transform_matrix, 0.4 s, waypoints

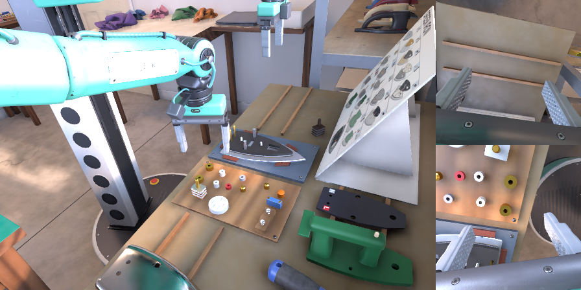R 368 -282 872, 0 0 -100, -100 -1 0, 89. L 515 43 987, -1 0 -100, 33 94 0, 91. Base. Camera 528 -794 1254, -20 79 -58, 98 17 -11
right matrix: 0.006 -1.000 -0.004 0.368 -1.000 -0.006 0.000 -0.282 0.000 0.004 -1.000 0.872; gripper: 0.089
left matrix: -0.945 0.328 -0.009 0.515 0.328 0.945 0.003 0.043 0.010 0.000 -1.000 0.987; gripper: 0.091
base: 0.000 0.000 0.000

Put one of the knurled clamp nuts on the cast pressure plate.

right matrix: 0.007 -1.000 -0.002 0.370 -1.000 -0.007 0.004 -0.283 -0.004 0.002 -1.000 0.861; gripper: 0.049
